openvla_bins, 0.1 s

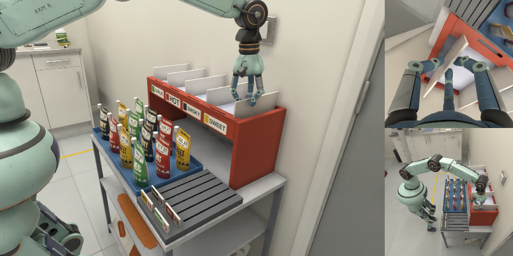R 177 -88 777, 7 89 45, -59 -33 74, 20, tips 0 -19 147, 15 9 147, -15 9 146. Base. Camera 571, 2 -90 -44

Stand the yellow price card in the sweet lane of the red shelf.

125 121 123 128 130 131 37 128 128 128 128 128 128 128 128 128 128 128 128
